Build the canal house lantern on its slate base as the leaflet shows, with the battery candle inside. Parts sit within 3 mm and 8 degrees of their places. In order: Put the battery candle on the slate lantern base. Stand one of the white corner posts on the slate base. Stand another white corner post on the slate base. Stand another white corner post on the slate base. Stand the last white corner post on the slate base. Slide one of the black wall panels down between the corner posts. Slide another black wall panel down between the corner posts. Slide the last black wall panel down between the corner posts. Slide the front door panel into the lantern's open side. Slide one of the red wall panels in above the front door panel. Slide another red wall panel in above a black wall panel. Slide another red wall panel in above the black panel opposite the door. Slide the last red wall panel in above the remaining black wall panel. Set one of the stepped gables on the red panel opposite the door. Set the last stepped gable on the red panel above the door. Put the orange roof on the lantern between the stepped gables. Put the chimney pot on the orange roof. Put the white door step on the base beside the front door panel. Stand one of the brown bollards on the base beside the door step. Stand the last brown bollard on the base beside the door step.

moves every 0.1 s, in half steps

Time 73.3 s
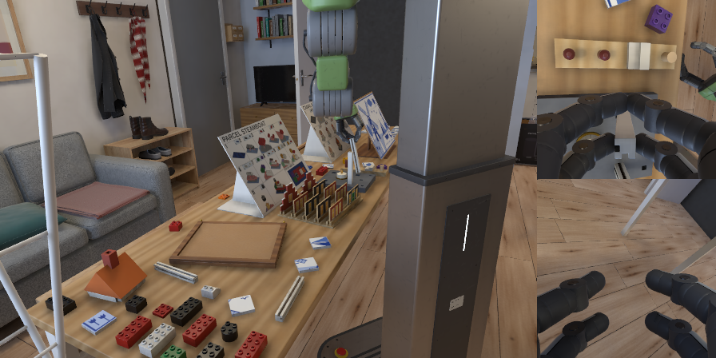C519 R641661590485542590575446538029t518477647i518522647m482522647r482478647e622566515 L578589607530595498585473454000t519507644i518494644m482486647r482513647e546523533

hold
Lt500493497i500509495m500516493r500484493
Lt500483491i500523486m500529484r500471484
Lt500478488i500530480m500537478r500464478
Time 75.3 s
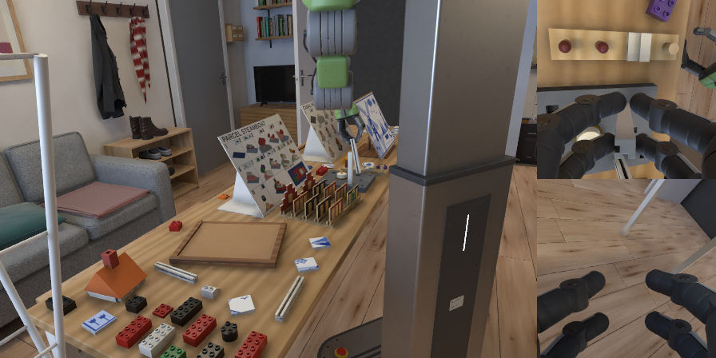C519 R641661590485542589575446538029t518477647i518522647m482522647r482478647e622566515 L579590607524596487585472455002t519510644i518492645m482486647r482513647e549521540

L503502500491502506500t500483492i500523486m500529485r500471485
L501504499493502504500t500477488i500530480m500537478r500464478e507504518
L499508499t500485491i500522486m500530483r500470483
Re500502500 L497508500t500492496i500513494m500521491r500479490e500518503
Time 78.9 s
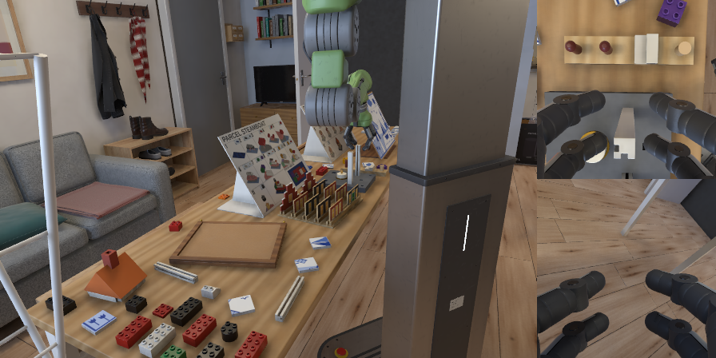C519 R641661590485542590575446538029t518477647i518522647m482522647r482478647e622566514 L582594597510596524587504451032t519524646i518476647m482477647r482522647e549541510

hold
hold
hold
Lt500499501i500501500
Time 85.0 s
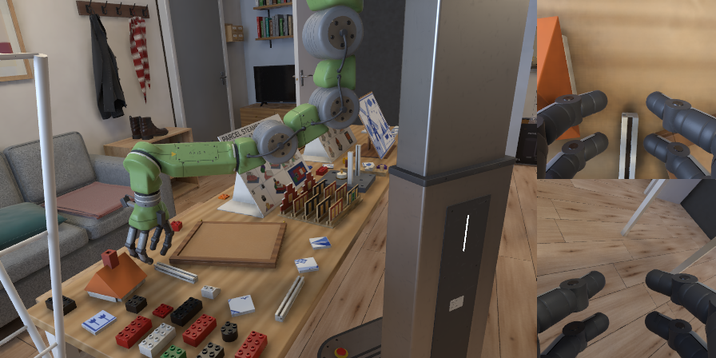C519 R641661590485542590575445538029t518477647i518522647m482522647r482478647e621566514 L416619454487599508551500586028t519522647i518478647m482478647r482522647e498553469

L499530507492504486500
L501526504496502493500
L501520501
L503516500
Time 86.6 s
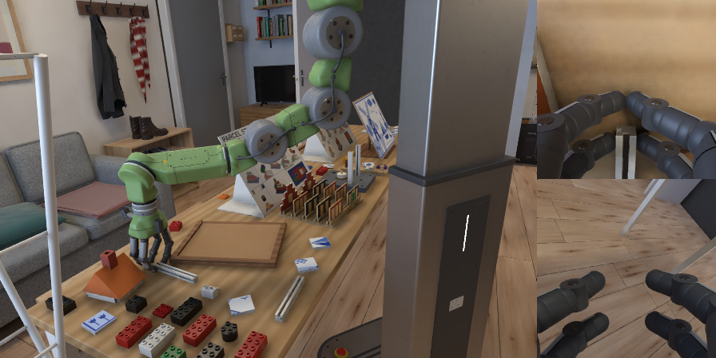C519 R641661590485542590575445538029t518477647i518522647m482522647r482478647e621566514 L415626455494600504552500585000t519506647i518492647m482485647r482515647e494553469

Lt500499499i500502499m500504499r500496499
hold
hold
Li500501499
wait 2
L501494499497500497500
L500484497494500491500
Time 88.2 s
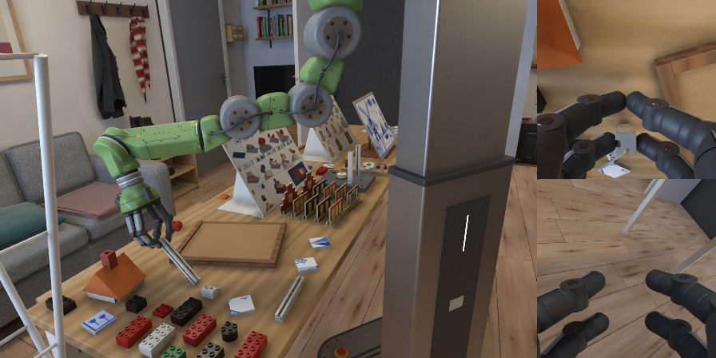C519 R641661590485542590575445538029t518477647i518522647m482522647r482478647e621566514 L423607450531593481552500585000t519506646i518492646m482486647r482515647e479537471

hold
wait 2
L503498500
L506498503
hold
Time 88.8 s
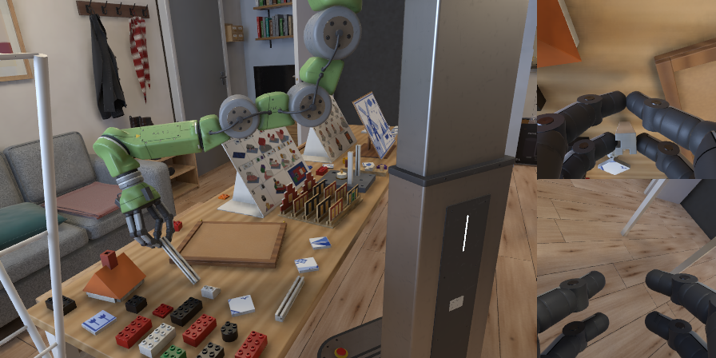C519 R641661590485542590575445538029t518477647i518522647m482522647r482478647e621566514 L423607450532593481552500585000t519506646i518492646m482486647r482515647e479537472

hold
hold
L507492496503500506500t500498499i500504498m500507498r500493498
L514484492507500513500t500490495i500515492m500518492r500482492
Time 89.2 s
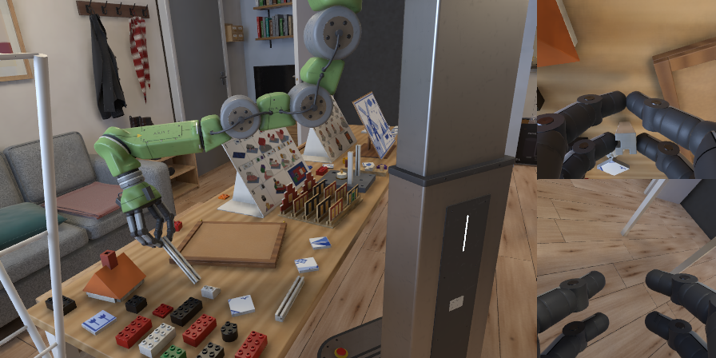C519 R641661590485542590575445538029t518477647i518522647m482522647r482478647e621566514 L424607450531593481552500585000t519506646i518492646m482486647r482514647e481537472

L526476486514500523500t500482489i500527484m500530484r500470484
L533466482520500528500t500487493i500519490m500522489r500478489
L530456485517502523500t500495498i500508497m500512496r500488496
L514450494514506514500t500501500i500501500m500505498r500495498
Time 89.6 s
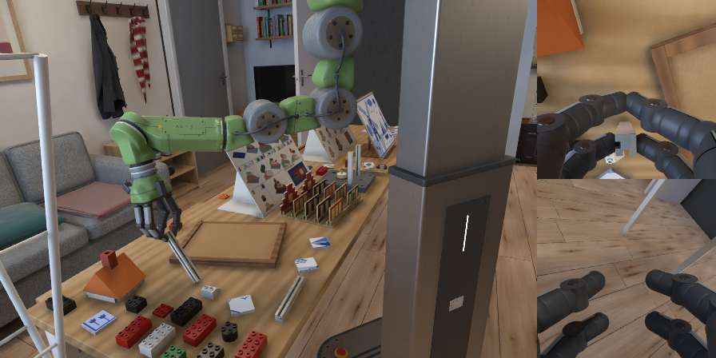C519 R641661590485542590575446538029t518477647i518522647m482522647r482478647e621566514 L429600447513599492553500585000t519505645i518494645m482487647r482513647e495540469

L491442520521528507500e504484493
L474434545533556504500i500501499
L467420575540580509500
L468414602542596512500
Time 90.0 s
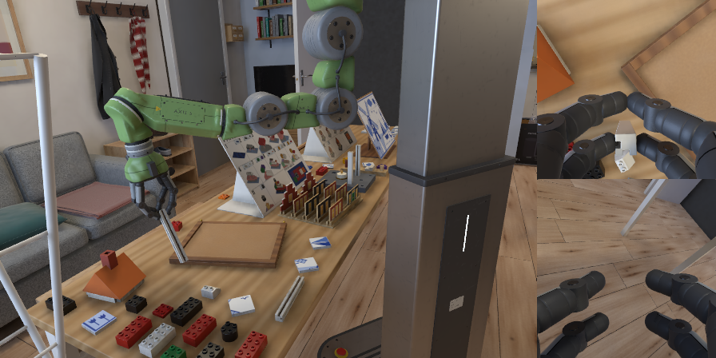C519 R641661590485542590575445538029t518477647i518522647m482522647r482478647e621566514 L424586457507599510580488559000t519507646i518493646m482486647r482514647e494534469

L478416626538604516500i500502499
L489426640532608519500t500498499
L501438654525606520500e486476545
L509446660520600520500e490484552
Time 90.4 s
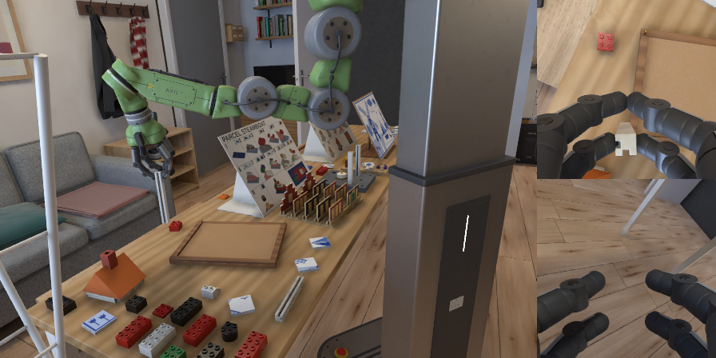C519 R641661590485542590575445538029t518477647i518522647m482522647r482478647e621566514 L421570486510596526598495483000t519507645i518493645m482486647r482514647e490526475

L519456664517596520500e494488559
L527462664514592520500i500503499e497484562
L536466664511588520500
L542468664510586518500t500497500
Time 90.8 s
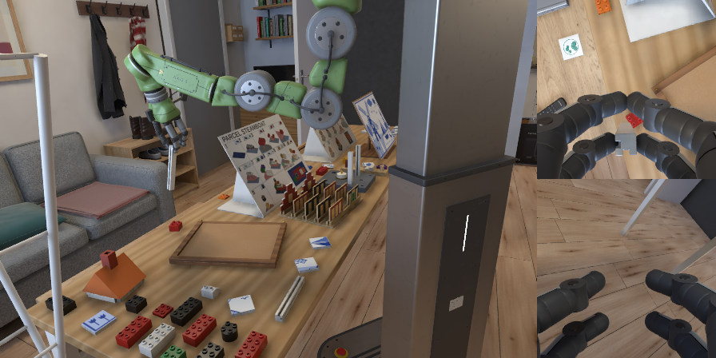C519 R641661590485542590575445538029t518477647i518522647m482522647r482478647e621566514 L426562521514595527564512424000t519507645i518493645m482486647r482514647e490524489

L546470663510582518500e498482572
L549472657510578518500e502480574
L553472650510574518500e505482574
L556474642507570518500t500498499
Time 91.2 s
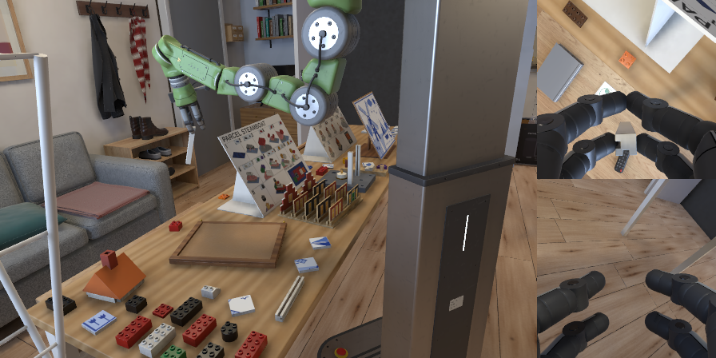C519 R641661590485542590575445538029t518477647i518522647m482522647r482478647e621566514 L436556555516596523509522403000t519506646i518493646m482486647r482514647e490520505

L557476626507562516500
L557478615507558516500e512490564
L557480604507554516500e517490559
L560482601506554517500e519488560
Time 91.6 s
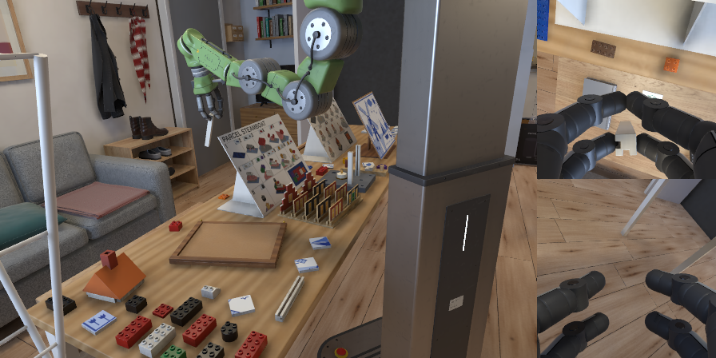C519 R641661590485542590575445538029t518477647i518522647m482522647r482478647e621566514 L448552581515597520464524410000t519506646i518493646m482486647r482514647e492517519

L567482599506556517500e524486561
L577480601506560520500
L593480605506570523500
L611482607504578524500
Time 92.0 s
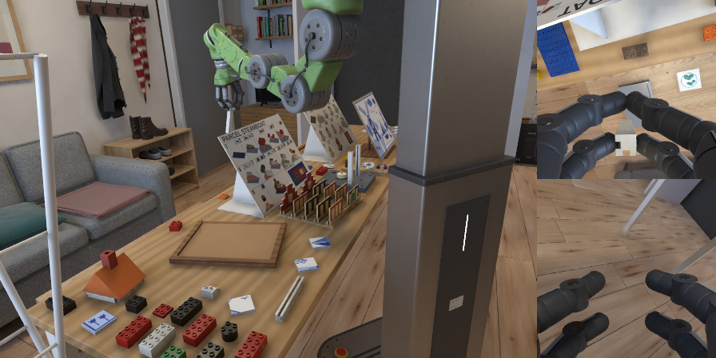C519 R641661590485542590575445538029t518477647i518522647m482522647r482478647e621566514 L464548603510598517424518438000t519506646i518493646m482486647r482514647e499514533

L630484600501586527500
L640488587500590531500
L642494567498590530500
L643500547496588527500
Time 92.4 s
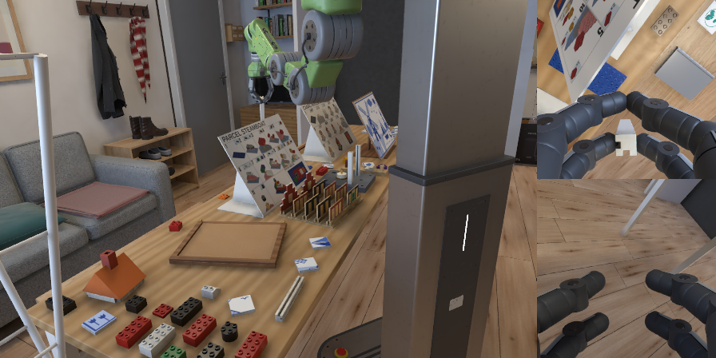C519 R641661590485542589575446538029t518477647i518522647m482522647r482478647e621566514 L493546622499599513400499498000t519506646i518493646m482486647r482514647e515515546

L640510530491590528500e586508525
L638520521487594527500e588508517
L636534509481600527500e585512512
L627548498477604525500e579526506
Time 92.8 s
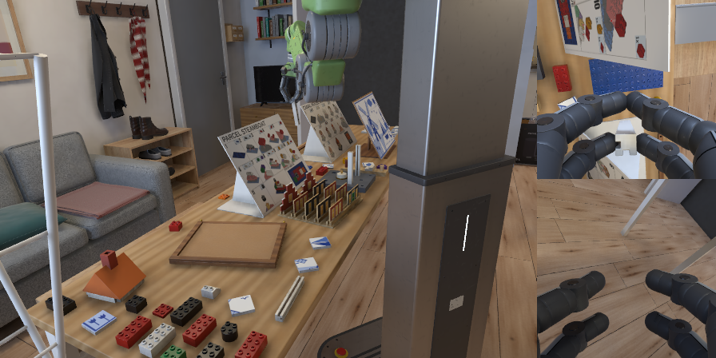C519 R641661590485542590575446538029t518477647i518522647m482522647r482478647e621566514 L522551628486599508425484564000t519506646i518493646m482486647r482514647e534517550

L615560488472606520500
L598574479466606517500
L581584474465606513500
L567594471463602508500
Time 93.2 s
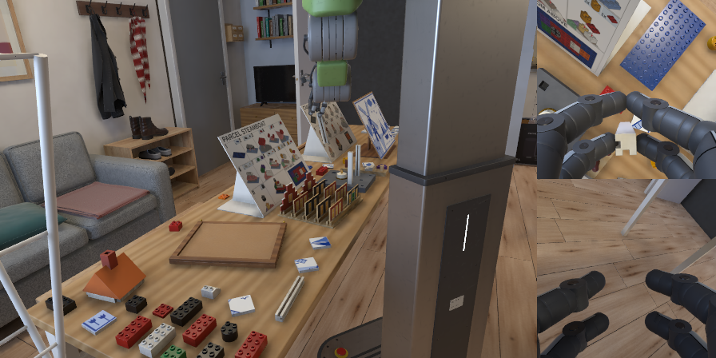C519 R641661590485542589575446538029t518477647i518522647m482522647r482478647e621566514 L544567624476597500496499600000t519506646i518493646m482486647r482514647e548526550

L548594469465594504500
L533584473467580501500
L517566480477554500500
L507544487487528499500
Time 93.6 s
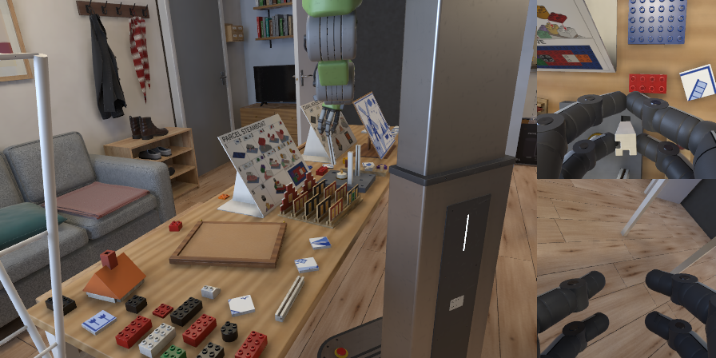C519 R641661590485542589575446538029t518477647i518522647m482522647r482478647e621566514 L552585619471595493550522584000t519506646i518493646m482486647r482514647e553534549

L501522493
hold
L499498499
hold
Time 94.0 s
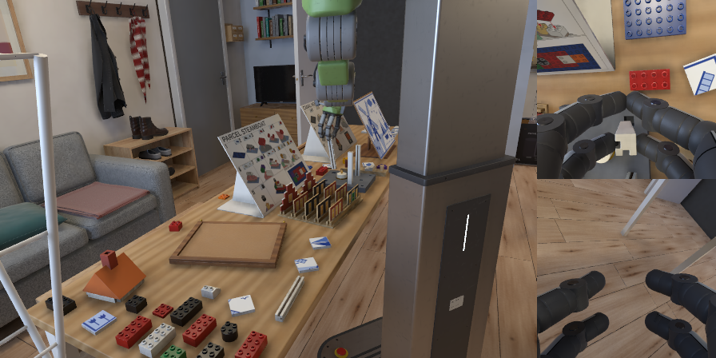C519 R641661590485542590575446538029t518477647i518522647m482522647r482478647e621566514 L553588618471595492554523581000t519506646i518493646m482486647r482514647e553535549

hold
hold
L499506496499500499500
L499512496497502497500
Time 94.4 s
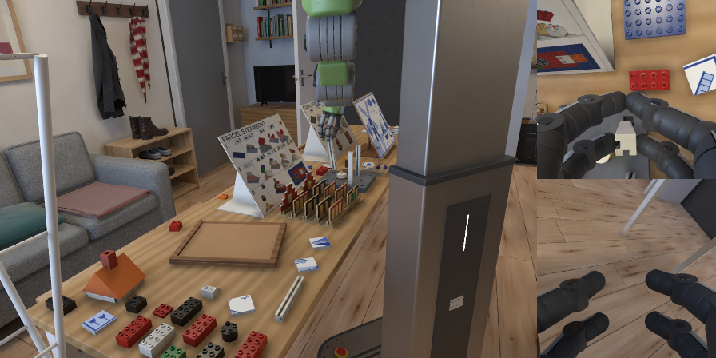C519 R641661590485542590575446538029t518477647i518522647m482522647r482478647e621566514 L553589618472596491554523581000t519506646i518493646m482486647r482514647e553535549

L499512496497502497500
L497510497
L497508500
L497506503
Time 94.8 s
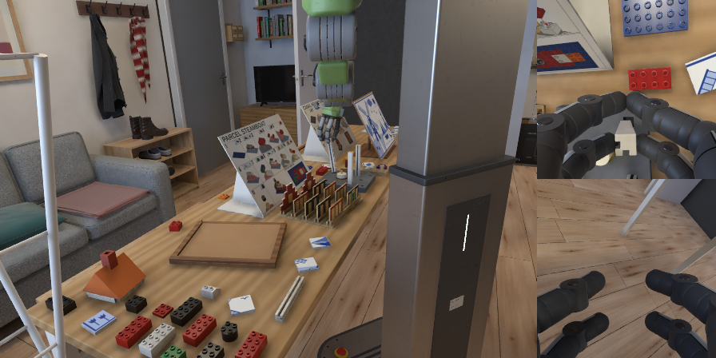C519 R641661590485542589575446538029t518477647i518522647m482522647r482478647e621566514 L552591618473596490555524580000t519506646i518493646m482486647r482514647e552535549

L497502506
L497500506
L499498501504500501500
L500496494508500503500
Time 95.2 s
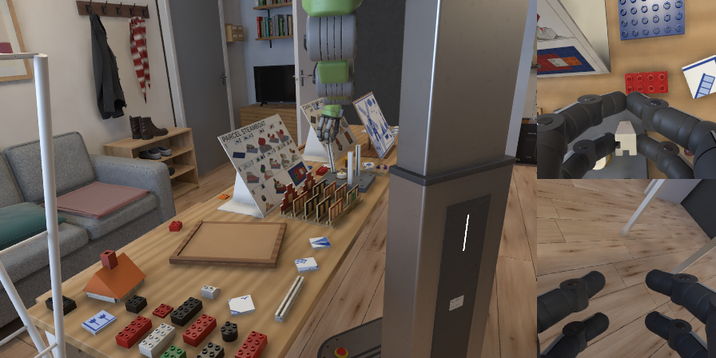C519 R641661590485542589575446538029t518477647i518522647m482522647r482478647e621566514 L552592620472596491555523580000t519506646i518493646m482486647r482514647e552535550

L503494483516500504500
L507492473523500506500
L509494466527500507500
L509494463528500509500
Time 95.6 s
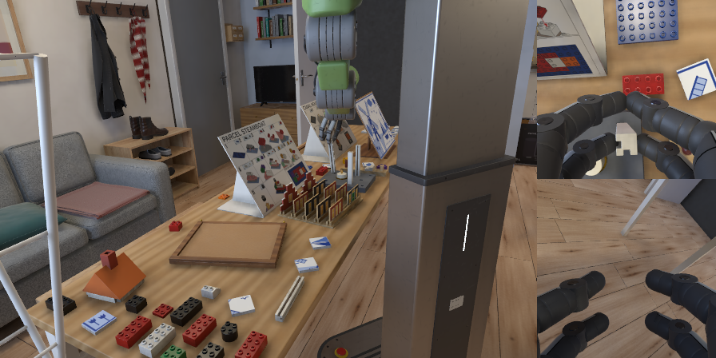C519 R641661590485542590575446538029t518477647i518522647m482522647r482478647e621566514 L553591616469595506554513583000t519506646i518493646m482486647r482514647e553547539

L507496465528498509500
L509500466525500509500
L509502469523500509500
L504504473520500506500
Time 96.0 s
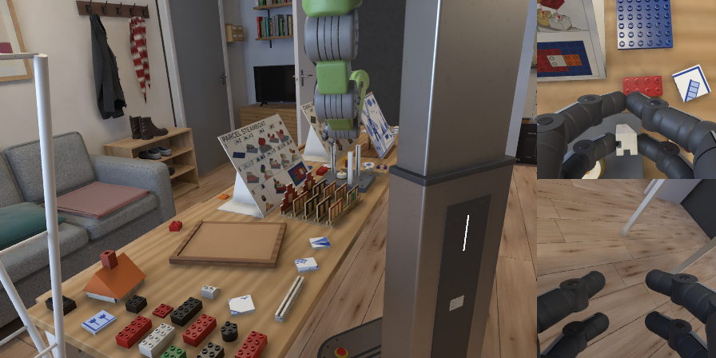C519 R641661590485542590575446538029t518477647i518522647m482522647r482478647e621566514 L555590610463590524554500584000t519506646i518493646m482486647r482514647e553558526

L503508483513500504500
L501510490506500503500
L501510496
L500508497
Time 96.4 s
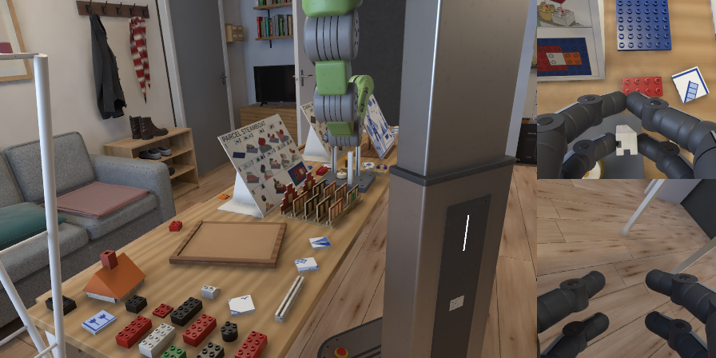C519 R641661590485542590575446538029t518477647i518522647m482522647r482478647e621566514 L556592608461587529554496584000t519506646i518493646m482486647r482514647e553562521

L499504499
hold
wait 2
Lt500502500i500499500m500502499r500497499
Lt500510501i500491501m500496500r500503500
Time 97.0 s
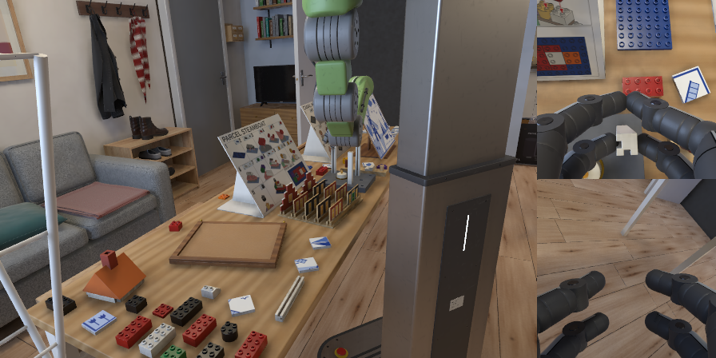C519 R641661590485542590575446538029t518477647i518522647m482522647r482478647e621566514 L555593608461587529554496584000t519506646i518493646m482486646r482514647e553562521

Lt500515500i500486501m500492500r500507500
Lt500513500i500487501m500492500r500508500
Lr500506500
hold
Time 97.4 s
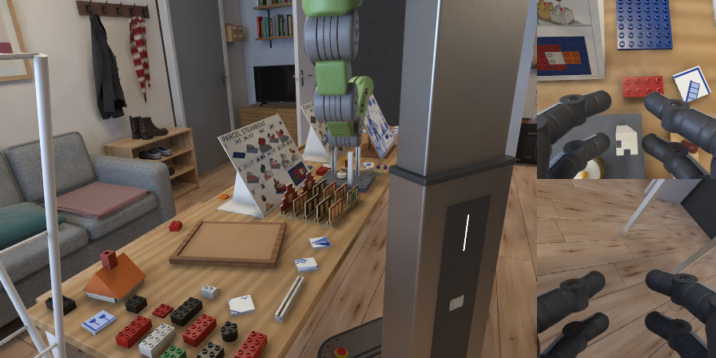C519 R641661590485542589575446538029t518477647i518522647m482522647r482478647e621566514 L555593608461587529554496584025t519521646i518480647m482479646r482521647e553562521

Lm500499500
hold
hold
hold
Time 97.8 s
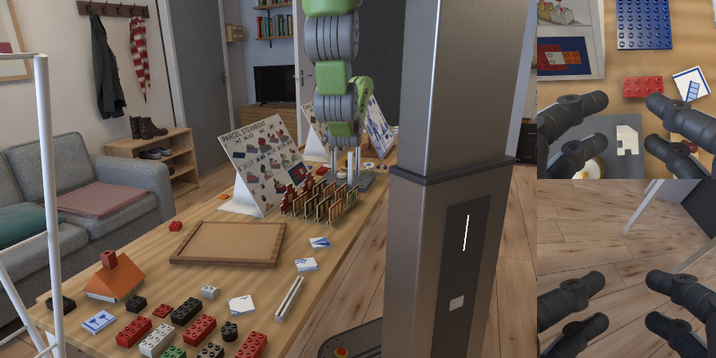C519 R641661590485542590575446538029t518477647i518522647m482522647r482478647e621566514 L555593608461587529554496584027t519522646i518478647m482478646r482522647e553562521

hold
L496500496
hold
hold
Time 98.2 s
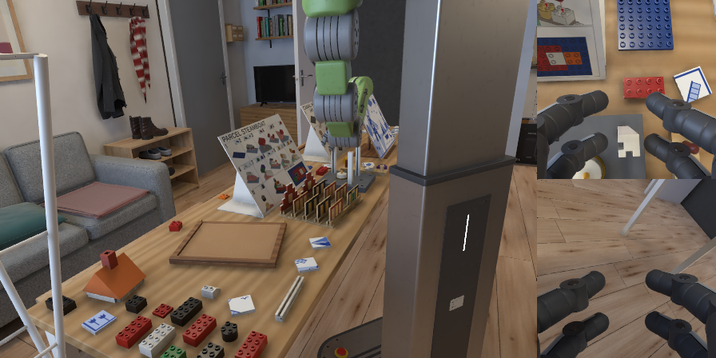C519 R641661590485542590575446538029t518477647i518522647m482522647r482478647e621566514 L555593607461587529554496584027t519522646i518478647m482478646r482522647e553562521

L500498497
hold
L500496497
L504486493
L510474487
L516462482
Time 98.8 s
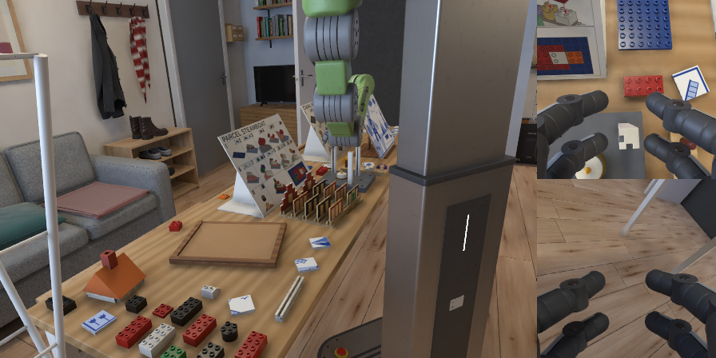C519 R641661590485542589575446538029t518477647i518522647m482522647r482478647e621566514 L556590606461587529554496584027t519522646i518478647m482478646r482522647e553561520

L517454477
L504464465
L490480450
L472500435
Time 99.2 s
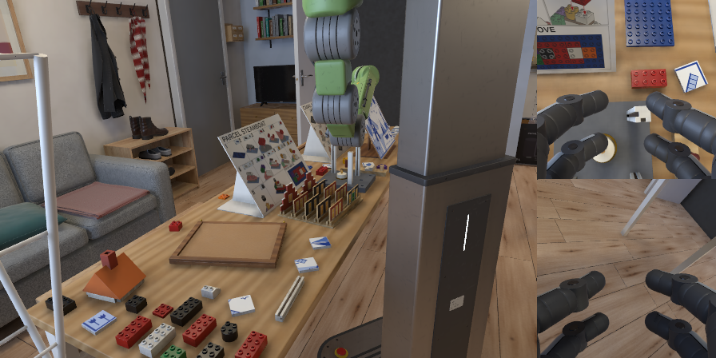C519 R641661590485542590575446538029t518477647i518522647m482522647r482478647e621566514 L558583599461587530554495584027t519522646i518478647m482478646r482522647e553561517

L461510426500498500500
L464512438
L476508459
L489504480
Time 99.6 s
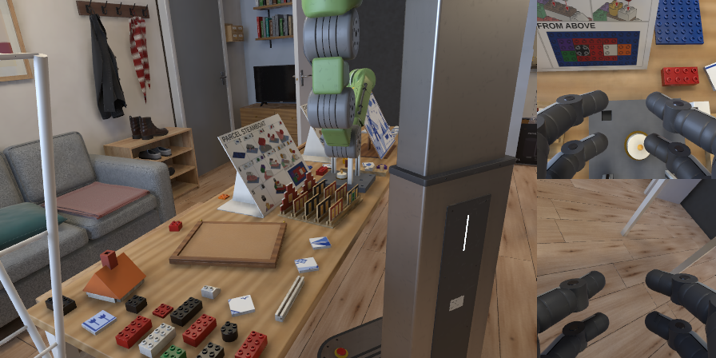C519 R641661590485542590575446538029t518477647i518522647m482522647r482478647e621566514 L551585587461587530554495584027t519522646i518478647m482478646r482522647e548566506

hold
hold
hold
hold
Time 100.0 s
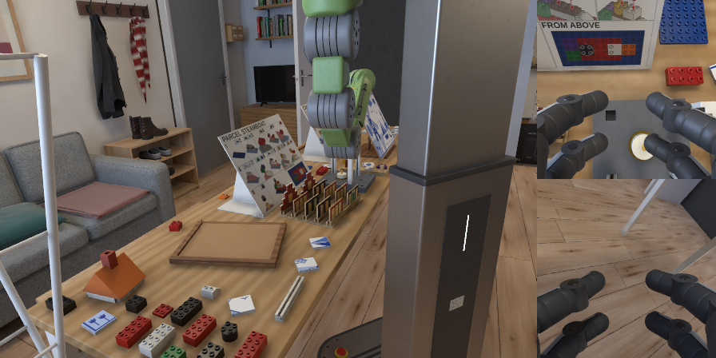C519 R641661590485542589575446538029t518477647i518522647m482522647r482478647e621566514 L551586586461587529553495584027t519522646i518478647m482478646r482522647e548566505

B494500507
B485499518
B474497531
B464496543
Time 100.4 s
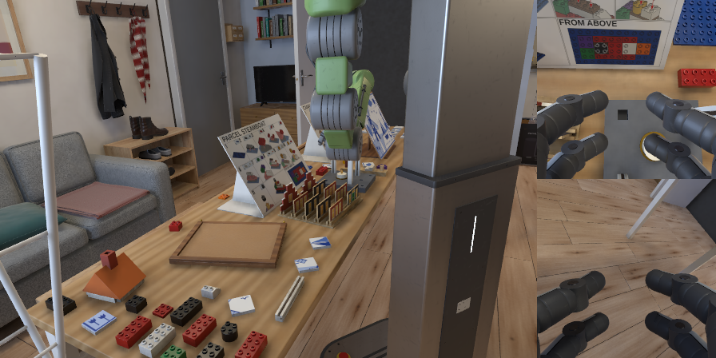C519 R638661588481542588573446542029t518477647i518522647m482522647r482478647e622566510 L548586580460588527549496587027t519522646i518478647m482478646r482522647e550566498

B454495554
B447494563
B441492570
B438491574
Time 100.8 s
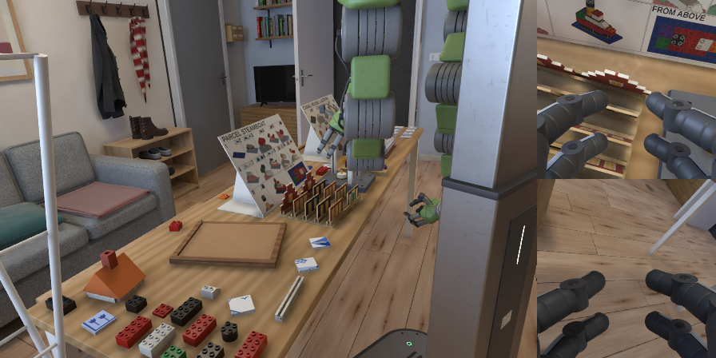C519 R630661575465542584564445554029t518477647i518522647m482522647r482478647e628566497 L542585551455587520533495594027t519522646i518478647m482478646r482522647e559566471

B436491576
B437491576
B439492574
B442492570
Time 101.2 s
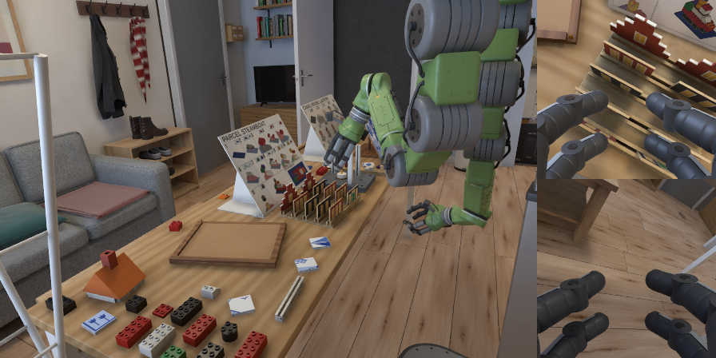C519 R623661559447542574550445567029t518477647i518522647m482522647r482478647e638566482 L543585515452587509510495599027t519522646i518478647m482478646r482522647e577566442

B448493563
B456494554
B464496543
B473498532
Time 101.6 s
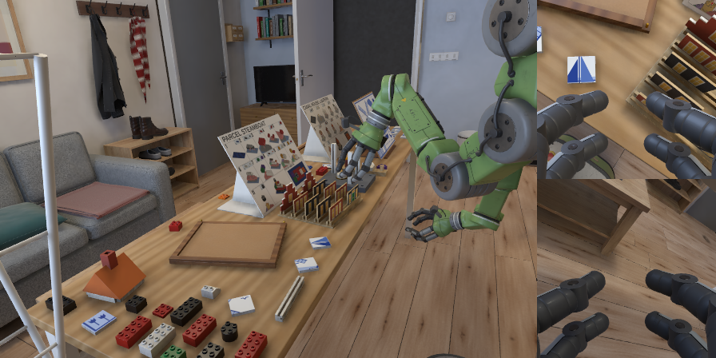C519 R620661546435542564538446575029t518477647i518522647m482522647r482478647e648566473 L549585490451587501494495600027t519522646i518478647m482478646r482522647e594566423

B484499519
hold
hold
hold
